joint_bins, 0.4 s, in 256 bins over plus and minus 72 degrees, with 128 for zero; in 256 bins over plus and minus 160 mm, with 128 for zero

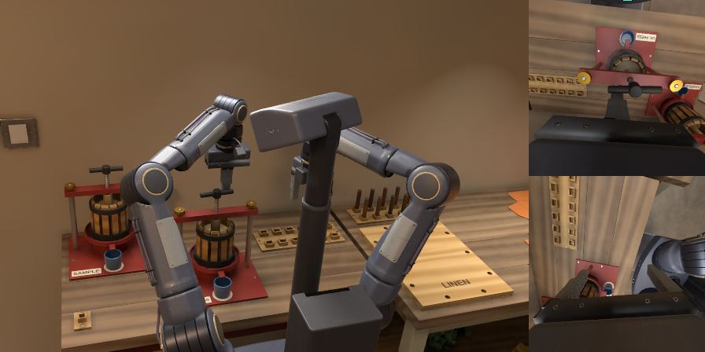R joints -24 1 8 93 -17 97 105, 331 -155 262, 0 0 -100, -96 -29 0, 110. L joints -9 36 51 63 -40 108 -130, 449 37 267, 0 0 -100, 1 100 0, 0. Torso joints 430. Base. Camera -809 387 988, 83 -30 -46, -31 -95 7

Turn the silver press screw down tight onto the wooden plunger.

128 128 128 128 128 128 128 255 128 127 128 129 129 128 129 0 128 128 128 128
